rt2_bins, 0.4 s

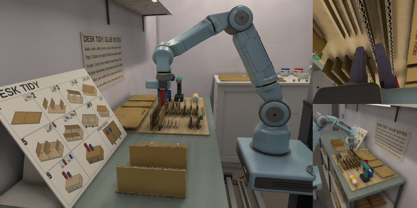R 521 57 969, 0 0 -100, 100 -3 0, 15. Base. Camera 381 976 1205, 18 -95 -26, -98 -18 -3

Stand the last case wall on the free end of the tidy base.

0 130 119 127 128 128 136 202 128 128 128
